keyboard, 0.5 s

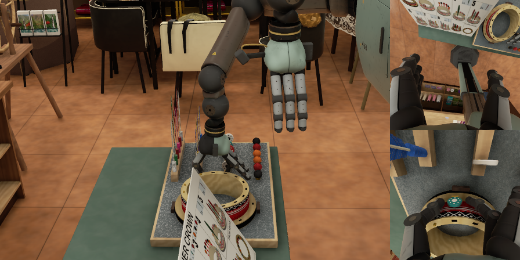R 12 875 1419, -6 100 0, 100 6 3, 41, tips 0 -30 145, 23 102 130, 0 29 146, -23 102 130. L 155 469 1012, 0 100 0, -5 0 100, 126, tips 0 76 145, 23 -74 147, 0 -74 147, -23 -74 147. Base. Camera 1727, -2 45 89, 100 5 0

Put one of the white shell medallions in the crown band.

R> d2 r29 w4 e1 z19 thumb 0 -9 0 middle 0 9 0 ring 0 1 -1
